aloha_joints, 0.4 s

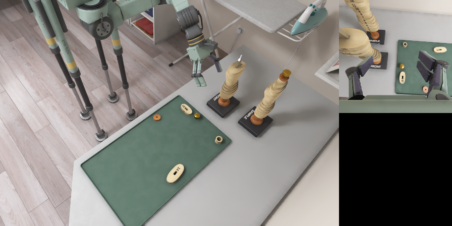R joints -89 94 72 120 100 70 -40, 735 196 246, 64 2 -77, 6 -100 3, 106. Torso joints 608. Base. Camera 1085 -377 937, -40 40 -83, 67 74 4
[-1.546, 1.648, 1.258, 2.098, 1.747, 1.228, -0.692, 0.88, 0.608, 0.000, 0.000, 0.000]

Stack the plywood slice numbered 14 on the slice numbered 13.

[-1.306, 1.670, 1.383, 2.120, 1.944, 1.248, -1.006, 0.88, 0.608, 0.000, 0.000, 0.000]
